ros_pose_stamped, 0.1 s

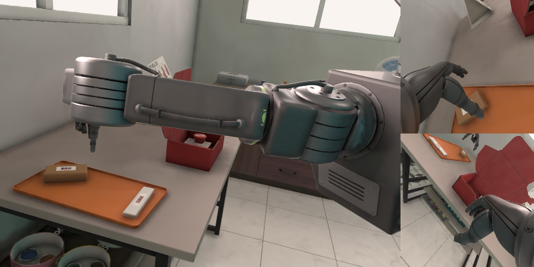R 523 -142 905, 0 0 -100, 52 85 0, 55, tips 13 6 105, 17 73 105, 3 73 105, -10 73 102, -23 73 92. L 608 410 916, 0 -1 -100, -97 23 0, 81, tips 12 10 104, 20 -89 104, 5 -89 105, -9 -34 55, -18 -33 50. Base. Camera -207 593 1261, 79 -52 -34, -51 -85 12
right_pose: {position: {x: 0.5230, y: -0.1419, z: 0.9048}, orientation: {x: -0.269, y: -0.963, z: -0.002, w: 0.001}}
right_gripper: {position: 0.0549}
right_thumb: {thumb_x: 0.0127, thumb_y: 0.0056, thumb_z: 0.1047}
right_index: {index_x: 0.0175, index_y: 0.0732, index_z: 0.1055}
right_middle: {middle_x: 0.0034, middle_y: 0.0732, middle_z: 0.1051}
right_ring: {ring_x: -0.0104, ring_y: 0.0734, ring_z: 0.1022}
right_little: {little_x: -0.0229, little_y: 0.0729, little_z: 0.0923}
left_pose: {position: {x: 0.6082, y: 0.4097, z: 0.9162}, orientation: {x: 0.621, y: -0.784, z: 0.002, w: 0.004}}
left_gripper: {position: 0.0806}
left_thumb: {thumb_x: 0.0125, thumb_y: 0.0096, thumb_z: 0.1035}
left_index: {index_x: 0.0200, index_y: -0.0886, index_z: 0.1042}
left_middle: {middle_x: 0.0051, middle_y: -0.0888, middle_z: 0.1052}
left_ring: {ring_x: -0.0085, ring_y: -0.0340, ring_z: 0.0552}
left_little: {little_x: -0.0181, little_y: -0.0331, little_z: 0.0501}
base: {forward: 0.0000, left: 0.0000, turn_left: 0.000}

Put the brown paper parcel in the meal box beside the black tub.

right_pose: {position: {x: 0.5230, y: -0.1420, z: 0.9048}, orientation: {x: -0.269, y: -0.963, z: -0.003, w: 0.002}}
right_gripper: {position: 0.0555}
right_thumb: {thumb_x: 0.0128, thumb_y: 0.0058, thumb_z: 0.1047}
right_index: {index_x: 0.0174, index_y: 0.0730, index_z: 0.1055}
right_middle: {middle_x: 0.0034, middle_y: 0.0733, middle_z: 0.1051}
right_ring: {ring_x: -0.0103, ring_y: 0.0736, ring_z: 0.1022}
right_little: {little_x: -0.0232, little_y: 0.0752, little_z: 0.0924}
left_pose: {position: {x: 0.6175, y: 0.4559, z: 0.8946}, orientation: {x: 0.631, y: -0.776, z: 0.002, w: -0.001}}
left_gripper: {position: 0.0804}
left_thumb: {thumb_x: 0.0126, thumb_y: 0.0098, thumb_z: 0.1036}
left_index: {index_x: 0.0199, index_y: -0.0884, index_z: 0.1046}
left_middle: {middle_x: 0.0050, middle_y: -0.0890, middle_z: 0.1052}
left_ring: {ring_x: -0.0085, ring_y: -0.0340, ring_z: 0.0553}
left_little: {little_x: -0.0180, little_y: -0.0324, little_z: 0.0493}
